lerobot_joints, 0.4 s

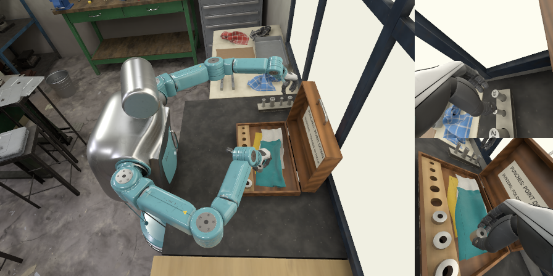R joints 99 32 -90 103 -113 57 -144, 548 -44 104, 0 0 -100, 75 66 0, 20, tips 15 27 124, 21 63 126, 4 63 125. L joints 99 34 -80 48 54 -70 52, 729 397 135, 0 0 -100, -82 -57 0, 36, tips 15 -21 125, 21 -72 126, 4 -72 125. Torso joints 223. Base. Camera 461 -613 1005, -13 63 -77, 99 5 -12
{"right_j1.pos": 98.8, "right_j2.pos": 32.4, "right_j3.pos": -90.3, "right_j4.pos": 103.3, "right_j5.pos": -113.2, "right_j6.pos": 57.2, "right_j7.pos": -144.4, "right_grip.pos": 21, "right_thumb_x.pos": 15.2, "right_thumb_y.pos": 27.3, "right_thumb_z.pos": 124.4, "right_index_x.pos": 20.9, "right_index_y.pos": 62.6, "right_index_z.pos": 125.8, "right_middle_x.pos": 3.7, "right_middle_y.pos": 62.6, "right_middle_z.pos": 124.8, "left_j1.pos": 98.8, "left_j2.pos": 34.2, "left_j3.pos": -80.5, "left_j4.pos": 48.1, "left_j5.pos": 54.3, "left_j6.pos": -70.1, "left_j7.pos": 51.9, "left_grip.pos": 37, "left_thumb_x.pos": 15.0, "left_thumb_y.pos": -21.4, "left_thumb_z.pos": 124.5, "left_index_x.pos": 21.0, "left_index_y.pos": -72.0, "left_index_z.pos": 125.6, "left_middle_x.pos": 4.0, "left_middle_y.pos": -72.4, "left_middle_z.pos": 125.4, "t1.pos": 223.4, "forward.pos": 0.0, "left.pos": 0.0, "turn_left.pos": 0.0}

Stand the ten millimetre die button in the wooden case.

{"right_j1.pos": 98.4, "right_j2.pos": 22.9, "right_j3.pos": -90.6, "right_j4.pos": 103.5, "right_j5.pos": -115.5, "right_j6.pos": 58.7, "right_j7.pos": -140.9, "right_grip.pos": 6, "right_thumb_x.pos": 17.5, "right_thumb_y.pos": 43.2, "right_thumb_z.pos": 120.4, "right_index_x.pos": 20.2, "right_index_y.pos": 50.9, "right_index_z.pos": 122.0, "right_middle_x.pos": 4.0, "right_middle_y.pos": 58.4, "right_middle_z.pos": 123.2, "left_j1.pos": 98.8, "left_j2.pos": 34.2, "left_j3.pos": -80.5, "left_j4.pos": 48.2, "left_j5.pos": 54.3, "left_j6.pos": -70.1, "left_j7.pos": 52.0, "left_grip.pos": 37, "left_thumb_x.pos": 14.9, "left_thumb_y.pos": -21.1, "left_thumb_z.pos": 124.4, "left_index_x.pos": 21.1, "left_index_y.pos": -71.8, "left_index_z.pos": 125.6, "left_middle_x.pos": 4.0, "left_middle_y.pos": -72.2, "left_middle_z.pos": 125.4, "t1.pos": 223.4, "forward.pos": -0.1, "left.pos": -0.1, "turn_left.pos": 0.0}
